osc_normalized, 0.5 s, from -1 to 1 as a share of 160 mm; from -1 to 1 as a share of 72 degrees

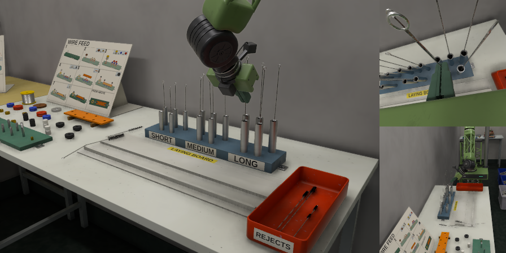R 735 -141 954, 1 -71 -70, -100 -1 0, 0. Base. Camera 292 669 1206, 58 -74 -33, -79 -62 -1

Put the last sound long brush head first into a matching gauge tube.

[-0.002, -0.001, -0.097, 0.003, 0.005, 0.000, 0.73, 0.000, 0.000, 0.000]
